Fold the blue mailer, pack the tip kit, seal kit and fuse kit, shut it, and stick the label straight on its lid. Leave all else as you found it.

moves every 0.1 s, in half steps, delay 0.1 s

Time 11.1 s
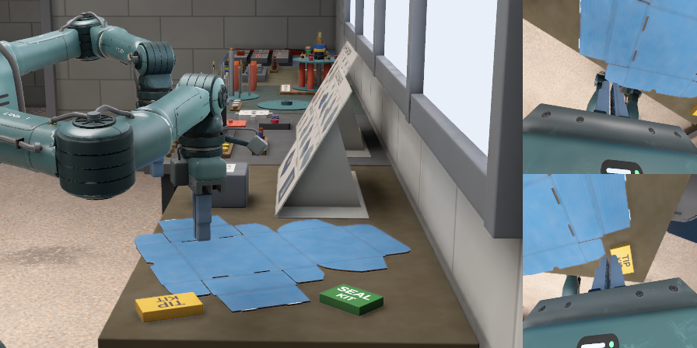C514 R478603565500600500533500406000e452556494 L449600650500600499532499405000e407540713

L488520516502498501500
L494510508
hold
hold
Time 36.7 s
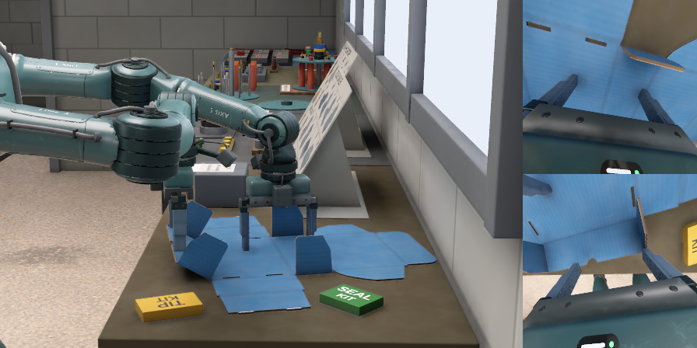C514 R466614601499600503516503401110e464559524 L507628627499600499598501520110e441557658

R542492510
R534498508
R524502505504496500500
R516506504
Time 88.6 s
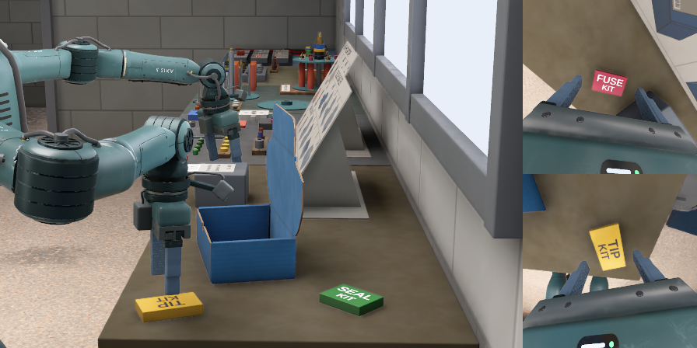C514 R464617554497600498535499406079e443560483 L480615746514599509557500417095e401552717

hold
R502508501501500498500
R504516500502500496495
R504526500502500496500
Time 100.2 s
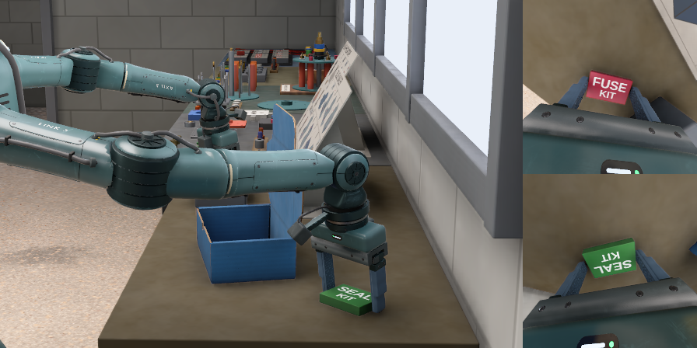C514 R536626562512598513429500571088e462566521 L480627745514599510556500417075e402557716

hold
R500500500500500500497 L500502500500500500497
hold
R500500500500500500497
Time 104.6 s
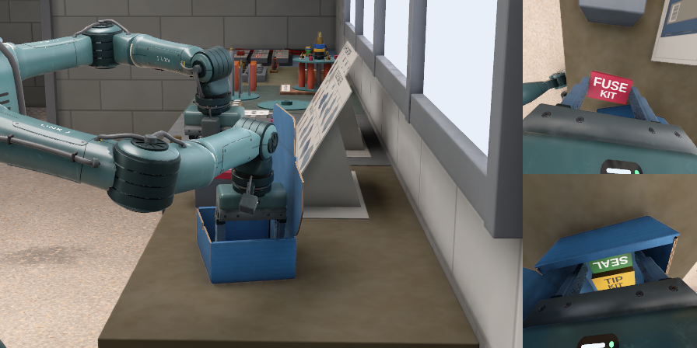C514 R495621599497598517402500482085e462567523 L478601665503599516598500483070e418542704

R490408493494498499500
R489408486493498501497
R492416471494496499500 L502500496502498501500
R497428461496494498497 L504500488502496501500
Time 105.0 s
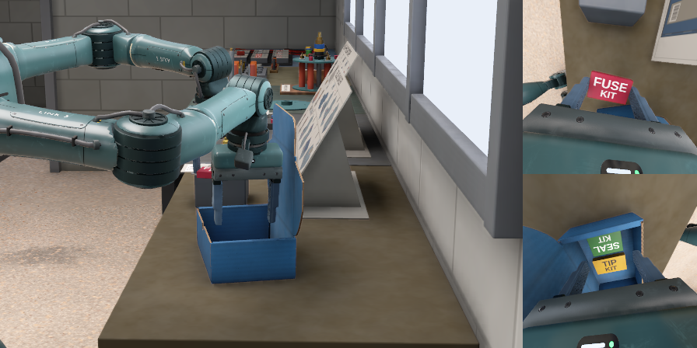C514 R493604598497599513402500481079e463558522 L478601665503599516598500483070e418542704

R503436454498494499500 L511500465500490500500
R506442452498494499497 L518500442500482500500
R511444452498494499500 L526498417500474500500
R518448455500494500497 L532500400500470500500
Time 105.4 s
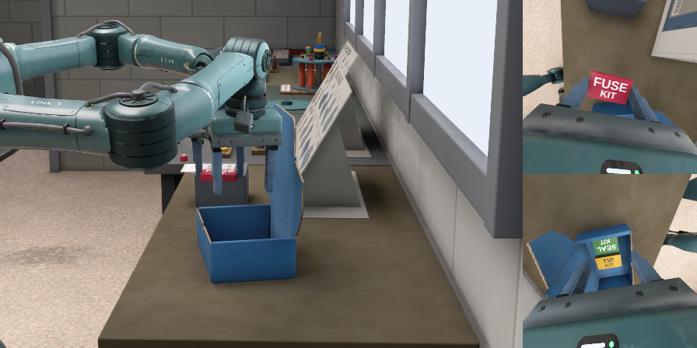C514 R493588587498599511403501477073e462550514 L481601657501599517600501492070e426542696

R538452463504498502500 L534506396501470498500
R561460472505502503497 L531514402501472498500
R580470482510508503500 L528526420500478500500
R591476492512510504497 L525536441500486500500
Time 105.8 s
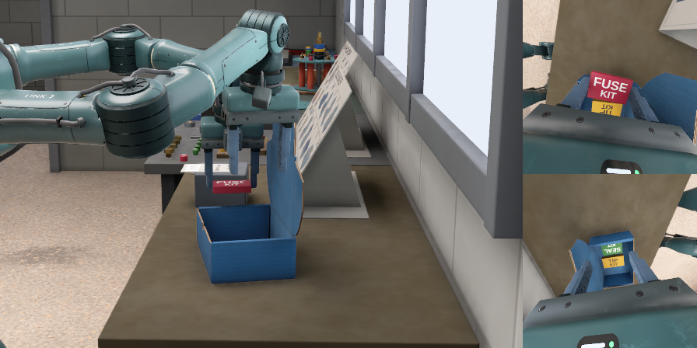C514 R501579581497599513403500476067e462547514 L486602638498598517599500511070e434544682

R574484494510508503500 L515534470
R550490498506506501497 L508524488499498497500
R527494500
R511498501501500498497 L500504500
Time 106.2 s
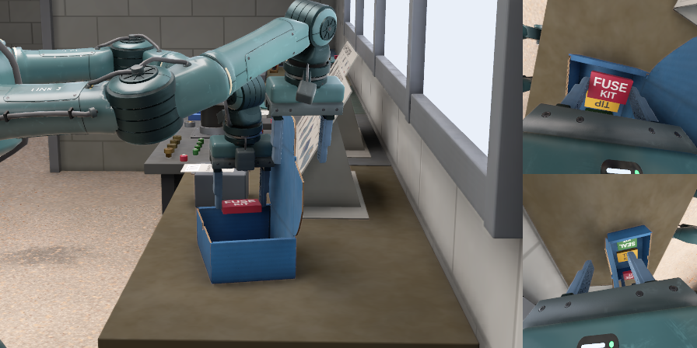C514 R516575579495598520402499481061e463544521 L490608630496598517598500518070e438547673

hold
R498502499500500500497 L500500500
hold
R500500500500500500497
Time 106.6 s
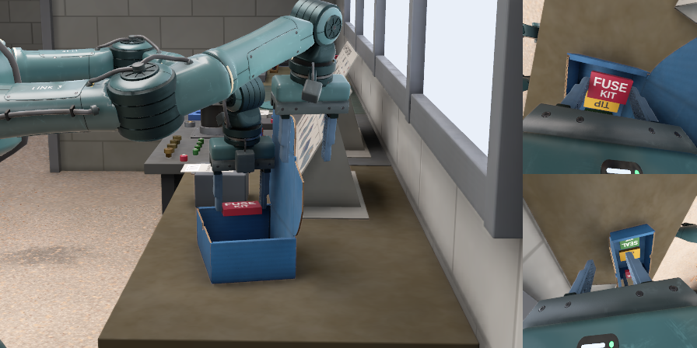C514 R517575579496598521402500481055e464544522 L490609629497599517598500518070e438548673

R500500500
R500500500500500500497
hold
R500500500500500500497
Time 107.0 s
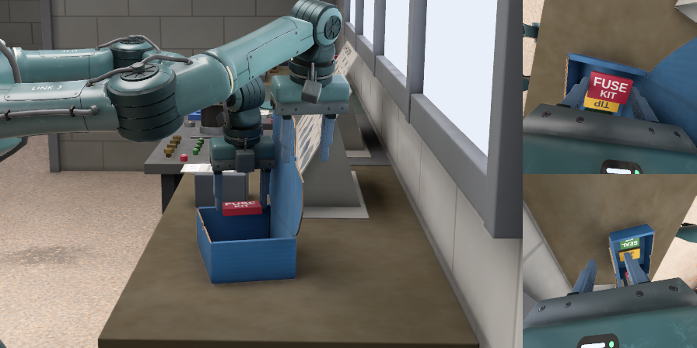C514 R517575579496598521402500481049e463544522 L490609629497599517598500518070e438548673

hold
R500500500500500500497
R500500500
R500500500500500500497
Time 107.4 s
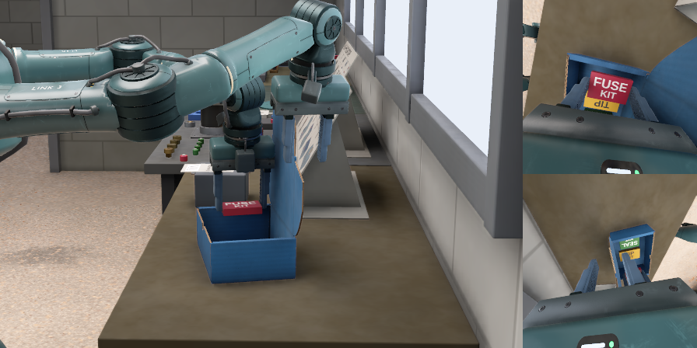C514 R517575579496598521402500481043e463544522 L490609629497599517598500518070e438548673

hold
R500500500500500500497
L498508499
R500500500500500500497 L496524498
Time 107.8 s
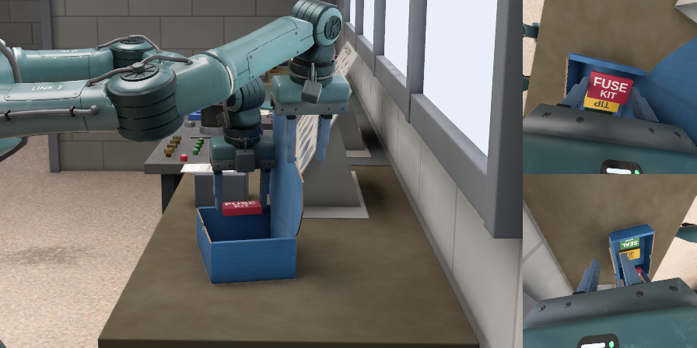C514 R517575579496598521402500481037e463544522 L490609629497599517598500518070e438548673

L494542499
L492556498
L492562498500498500500
L495552497
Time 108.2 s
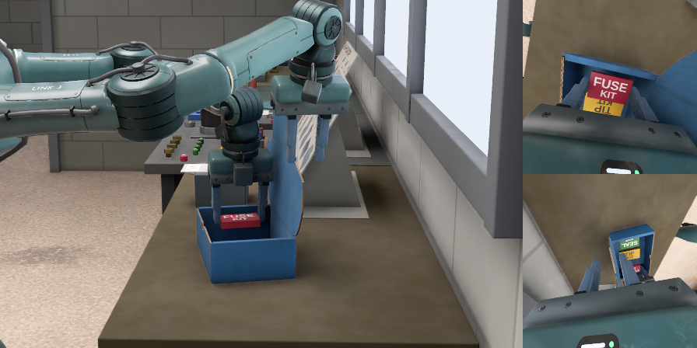C514 R517575579496598521402500481034e463544522 L489618629497599517598500518070e438553673

L498538499
L500524500
L500514500
hold
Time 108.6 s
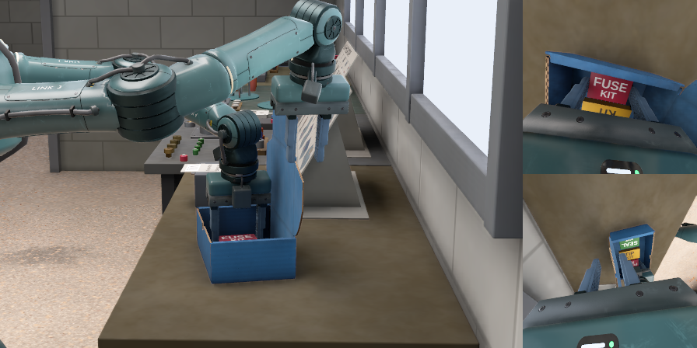C514 R517575579496598521402500481034e463544522 L488625629497599517598500519070e438556672

L500504500500500500503
L500500500
L500488500500500500505
L498470499
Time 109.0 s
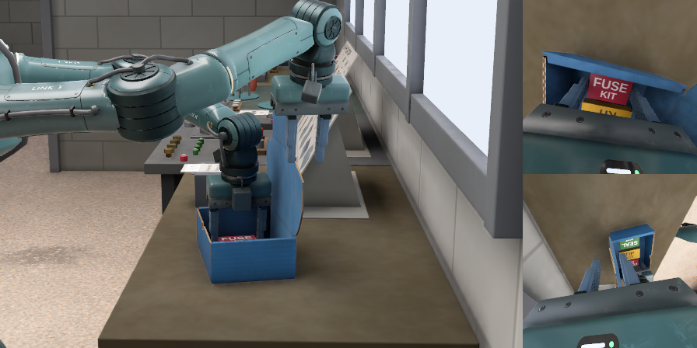C514 R517575579496598521402500481034e463544522 L488626629497599517598500519077e438556672

L498450499
L496430498498500499500
L491414500494500499497
L486408502489502499500
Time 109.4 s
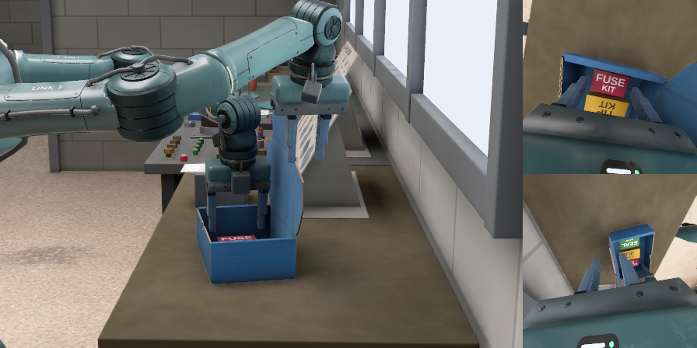C514 R517575579496598521402500481034e463544522 L488616629497599516598500519078e438551674

L484410510487502500497
L485416522483504498500
L487426531481506497497
L488432539481508497500
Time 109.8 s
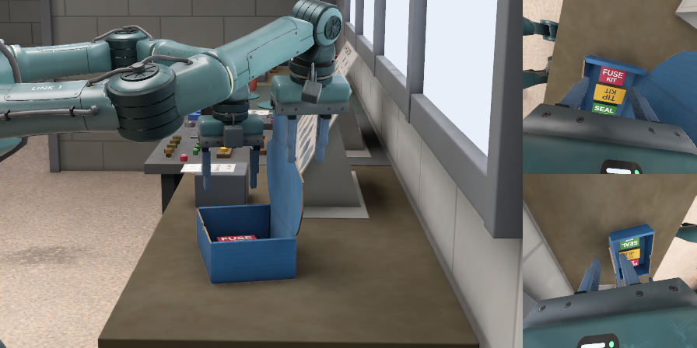C514 R517575579496598521402500481034e463544522 L484596632499600505599500516070e432542685

L490440542479506496497
L497444543478506496500
L510460543475504497497
L528476543470500497500
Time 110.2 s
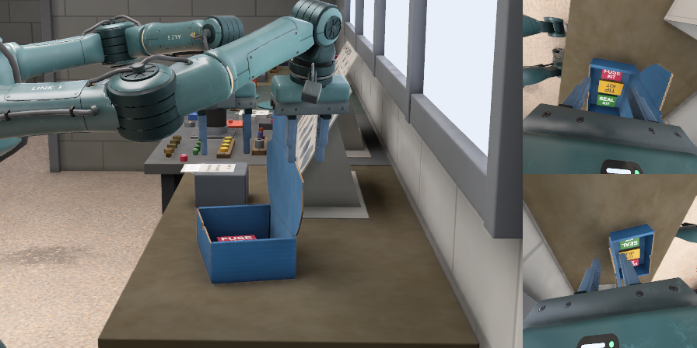C514 R517575579496598521402500481034e463544522 L483583641502599490599499512064e425541696

L542494545466496497497
L553502546462494495500
L556508545463492493497
L555506543465492494500
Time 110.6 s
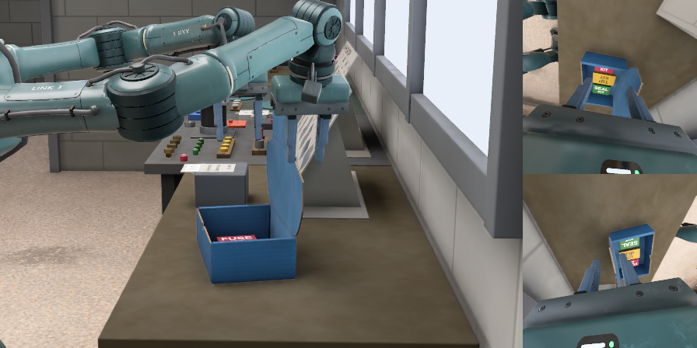C514 R517575579496598521402500481034e463544522 L492581650505594465599500514058e422546700

L547504537471494495497
L532504525479496496500
L520502514487498498497
hold
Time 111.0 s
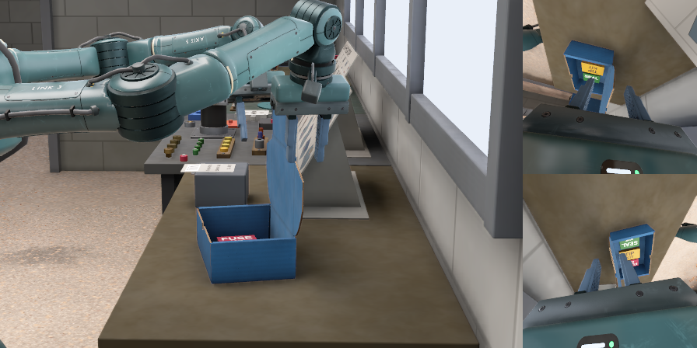C514 R517575579496598521402500481034e463544522 L501582657509585448598500518052e423550699

L502500501500498500497
hold
L500502500500500500497
hold
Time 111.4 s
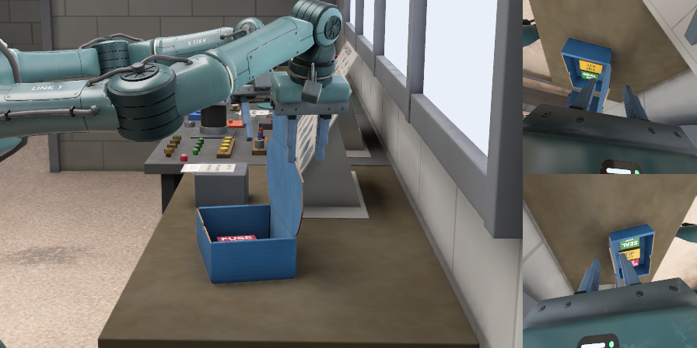C514 R517575579496598521402500481034e463544522 L501582657510585448598500519046e423550699

L500500500500500500497
hold
L500500500500500500497
hold
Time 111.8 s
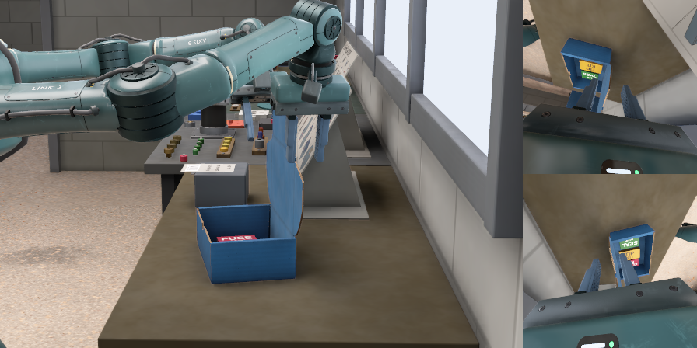C514 R517575579496598521402500481034e463544522 L501582657510584447598500519043e423550699

R500502500500500500497 L498502499500500500496
R499512502 L499510493
R498526504500500500496 L498524486502500501496
R496544507 L498538477e501512498
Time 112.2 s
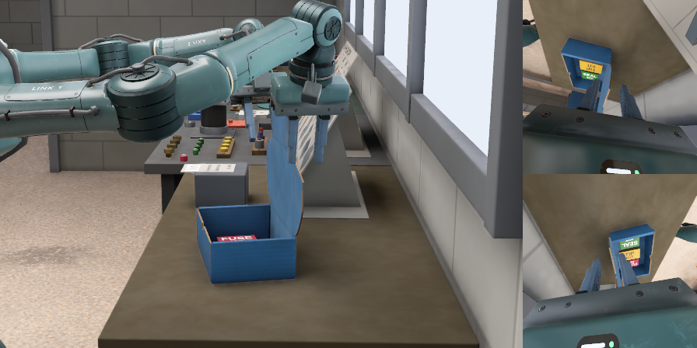C514 R517576579496598521402500481031e463544522 L501583657510584447598500519036e423551700

R496552509500502500496 L499544475500502500496e501514498
R496546509 L500538478
R497530505500500500496 L501528485500500500496
R499514502 L502512492
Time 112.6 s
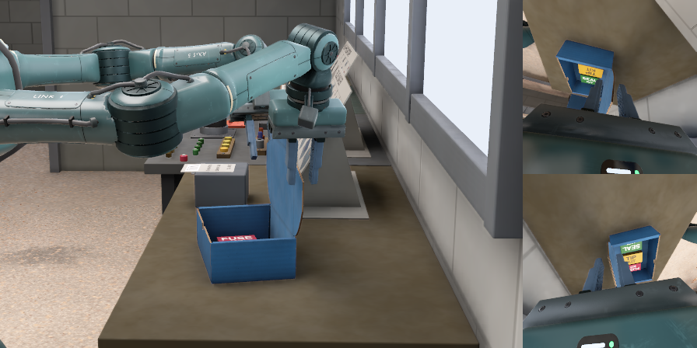C514 R516586581496598521402500482021e463550520 L501592651509585448598501518024e423554699

R500504500500500500496 L499504497500500500496
L500500500
R500500500500500500496 L500500500500500500496
hold
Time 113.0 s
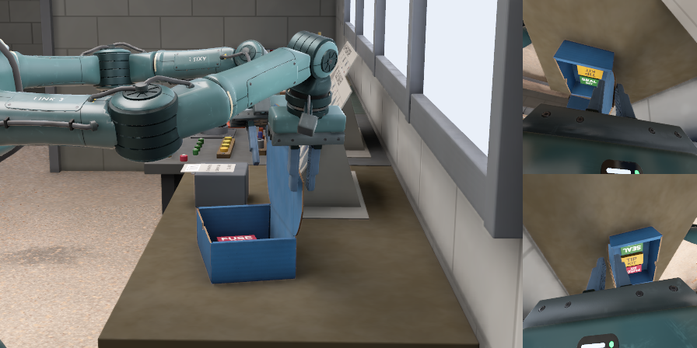C514 R516587581496598521402500482013e463550520 L501593651509585448598501518016e423554699

R500502500500500500497 L500500500500500500496
hold
L500500500500500500497
hold
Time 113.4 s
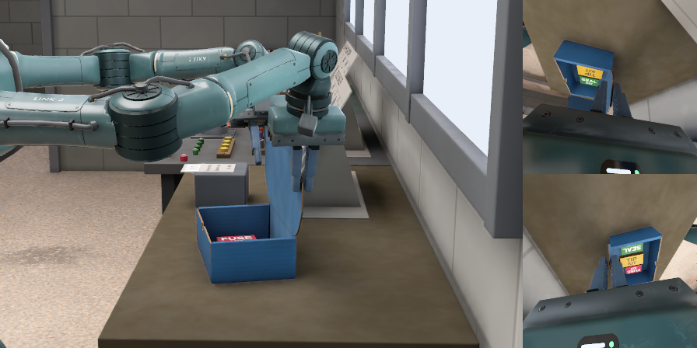C514 R516587581496598521402500482009e463550520 L501593651509585448598501518008e423554699

R500500500500500500497 L500500500500500500497
hold
R500500500500500500497
hold
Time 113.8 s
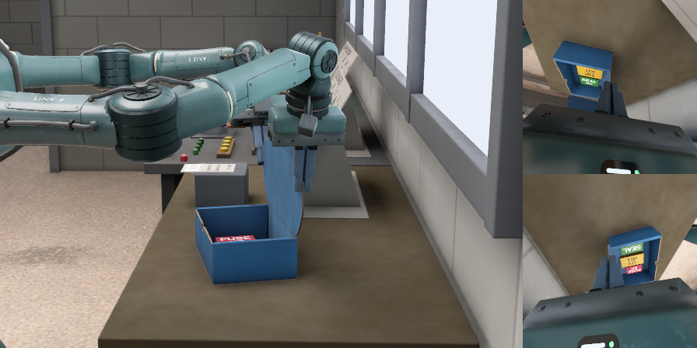C514 R516588581496598521402500482003e463550520 L501593651509585448598501518002e423554699

hold
R498500499500506500506 L498500499500494500500
R496500500500512500500 L495500497498488499500
R493500501500522500500 L491500496498478499500
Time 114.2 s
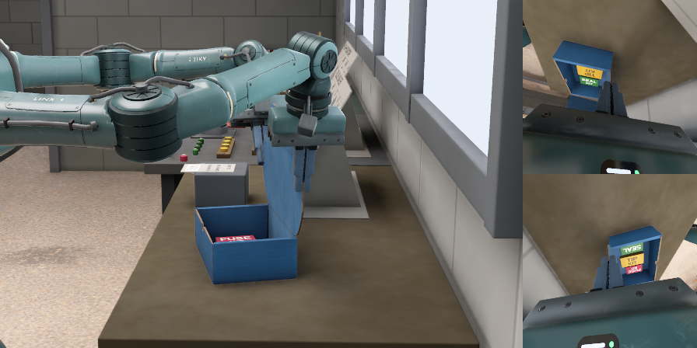C514 R516588581497598521401500484002e463551519 L501593651511585448598501521002e422555700

R488500501499530502500 L487500494498470499500
R486500502499536502500 L487500491498464499500
R485500504499538502500 L487500491498462499500
R485500504499540502500 L487500491500462500500
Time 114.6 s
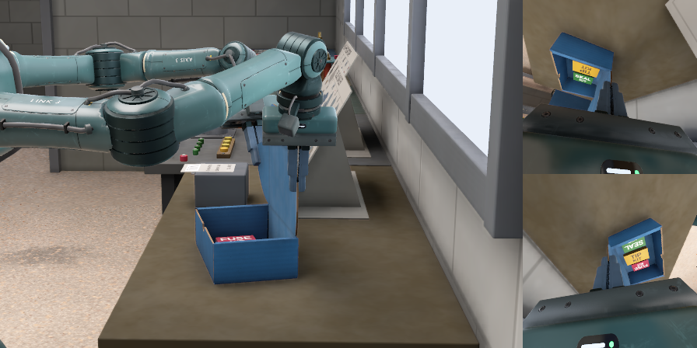C514 R514587581502598521400500506002e462551515 L498593650522585452591500542002e416554706

R485500504499540502500 L487500489500462500500
R486500506499540502500 L487500487498462499500
R486500506499540502500 L488500488498460499500
R485500508499540502500 L489500486500460500500
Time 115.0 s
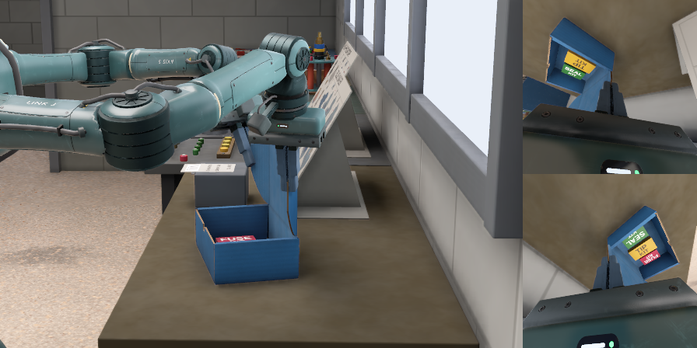C514 R511587582508598520406500534002e461552512 L495593648535585460575500566002e412553710

R485500508499540502500 L490500484500462500500
R487500509499538502500 L490502484500462500500
R488500510499538502500 L492502485499462497500
R488500512500538500500 L492502485499462497500
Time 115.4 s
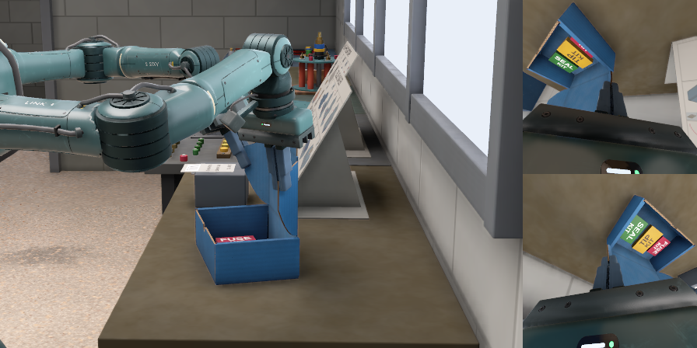C514 R508587583513598518419500559002e461551511 L493593645545585471553500584002e412551710

R488502512500540500500 L493504483499462497500
R488502512500540500500 L493504483500462496500
R488502512501540498500 L494504481500462496500e521494484
R486502511501538498500 L495506482500462496500e522492482
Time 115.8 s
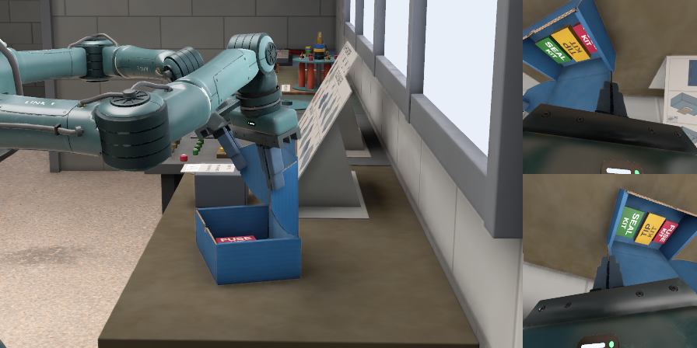C514 R506588585520597514440501580002e461551512 L492593642553583485528499596002e415550708

R486504511502538496500 L495508482499462493500
R485506513504536493500 L495508484501464489500
R485506513504536491500 L495510484499464488500
R484508510507534490500 L493514483501466485500
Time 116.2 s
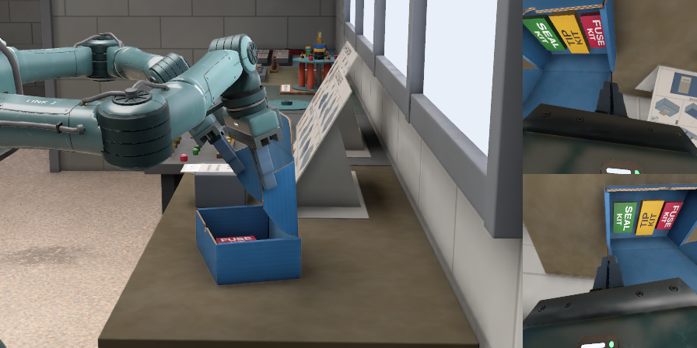C514 R503589588529595510464502593002e461551513 L490594638561579500501499600002e420550703

R483510507507530486500 L492516485501470480500
R480516504508524479500 L488520488502476474500
R479520503509518473500 L488524492503482470500
R478524500509510469500 L487528496505490467500
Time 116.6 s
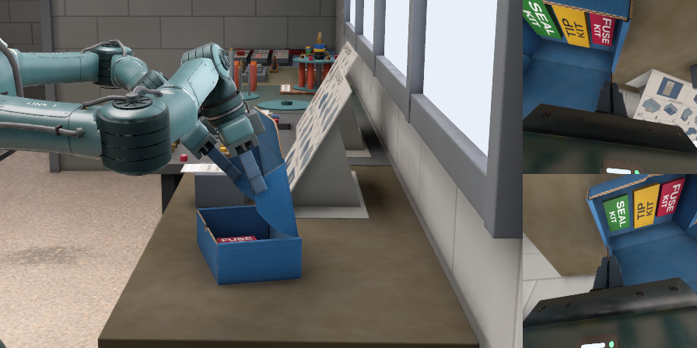C514 R499591589545589509483499598002e460554510 L488596635572568514481501598002e424555698

R479524496506504470510 L486528497505496467500e502530492
R482520496503500472505 L487526500507500472500e504504496
R486516497503498477500 L491522496506504479500e521448481
R489514499503498481504 L494518499505504485500e532400462
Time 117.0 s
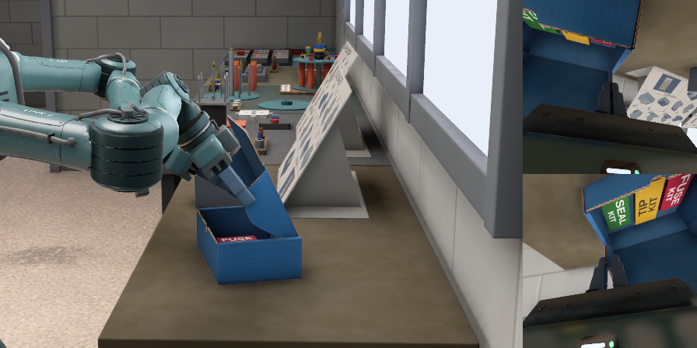C514 R495595589564576511485498599007e459558507 L485600635586549518478502598002e425554696

R492510498501498489500 L496514504503502490500e528406458
R496506498499498493521 L498510508503500495500e518438464
R498502499 Le508468484
R496496498500500500507
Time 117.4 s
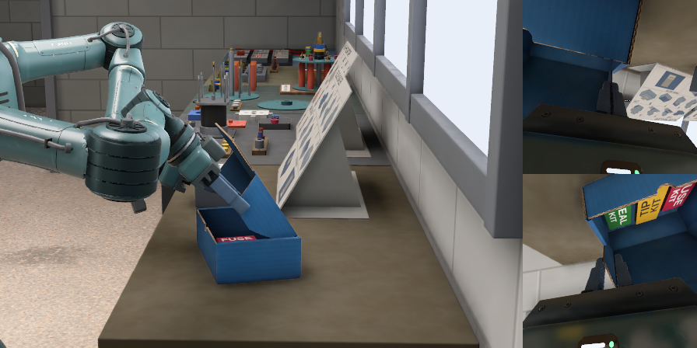C514 R493597588570570513483499599027e458560506 L485602634590541517481502598002e430540689

R488488496
R479478492497498501500
R476466481490494502500
R479458465480488504505
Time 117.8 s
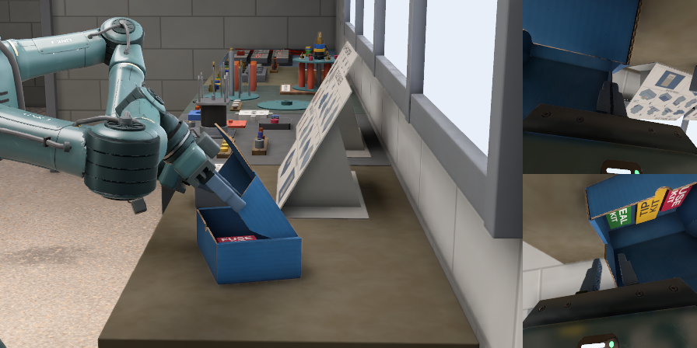C514 R490594587569571513482500598031e458557504 L485602634590541517480501598002e430540689

R490454448468482506500e488452465
R503452444462474510500e484444465 Le498502504
R520448456463468515500
R533442474467462522504
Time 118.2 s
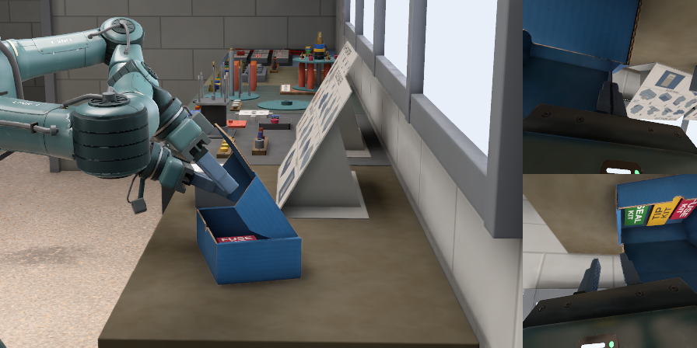C514 R489584577564576506467521592036e455547498 L485602634590541517481501598002e430540689

R544434497475458528500
R548434515480456532500
R547438526482456531500
R539448533481454529505
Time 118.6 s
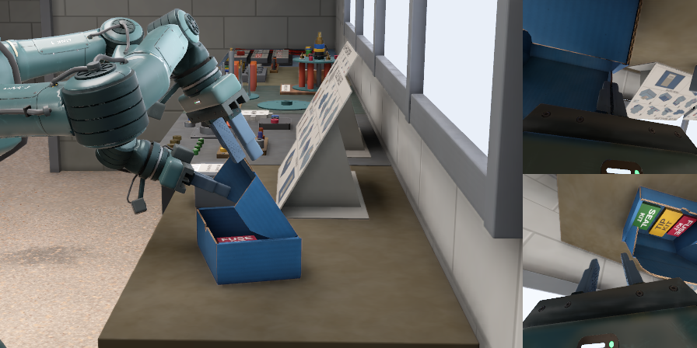C514 R497572576548587507441527576040e455541500 L485602634590541517480501598002e430540689

R525466544481450524500
R512484557483448521500
R501500565485446517500
R496506572487444513505
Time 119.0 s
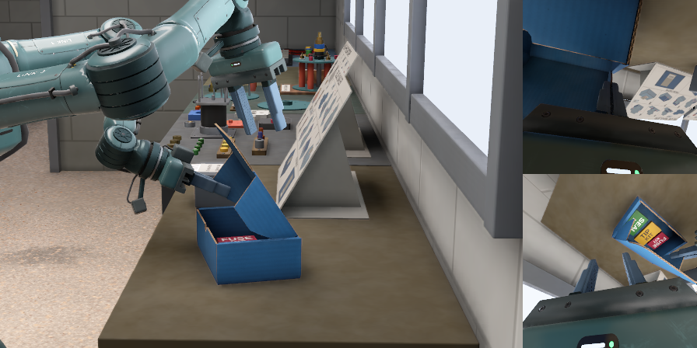C514 R502564587526596507412520543045e461535518 L485602634590541517480501598002e430540689

R493510572487444513500
R493510572487446513500
R493508568487448513500
R494506557489456513500
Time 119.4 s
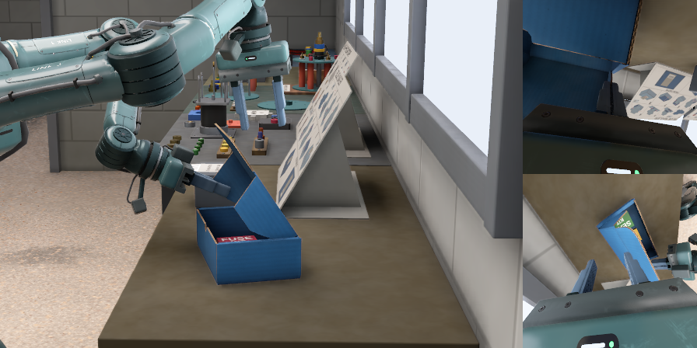C514 R501566602513599505401513504050e463534535 L485602634590541517480501598002e430540689

R497504543493466510500
R499504524496480504500
R499502511
R501500503500498500500
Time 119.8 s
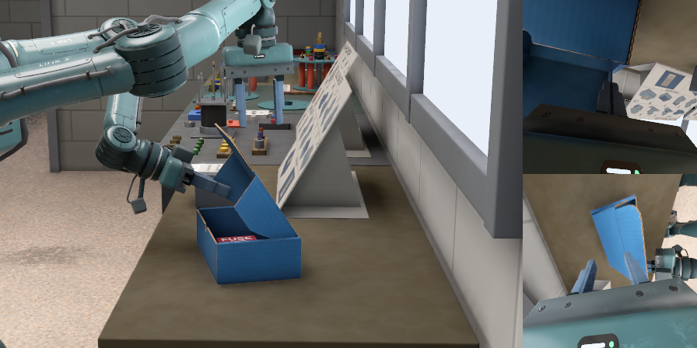C514 R500567609506600501402506482050e463533544 L485602634590541517480501598002e430540689

hold
hold
R492506498501498498500 L501504503499500502497
R485512495500496496500
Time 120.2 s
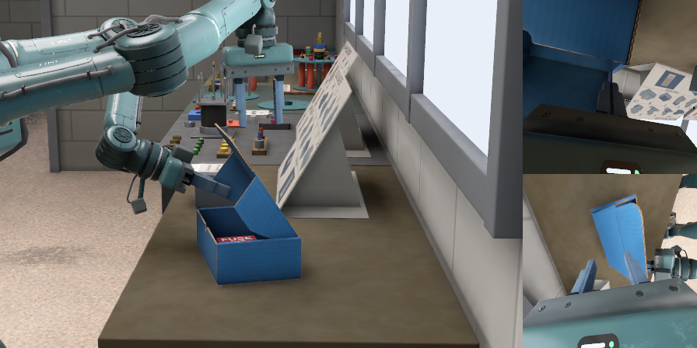C514 R500567609506600502402507482050e463533544 L485602634590541517480501598002e430540689

R477520493501494494500
R472528493502494492508 L501504503499500502504
R473532491503498486500
R479534494504500482507
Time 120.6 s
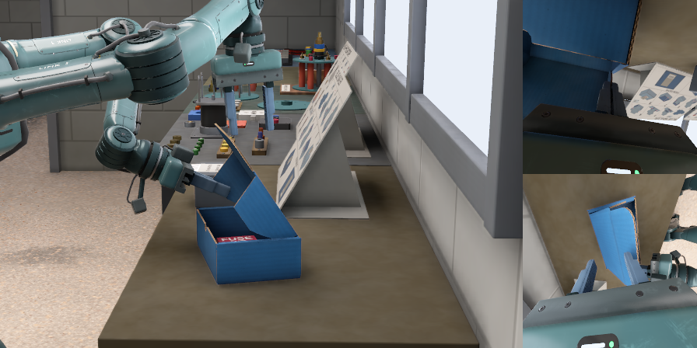C514 R495571608512599503403512478058e464536536 L484602634590541517481501598002e430540689

R482540496504500482500
R488546496503500481500
R498550499503500481500
R504550500503500486495
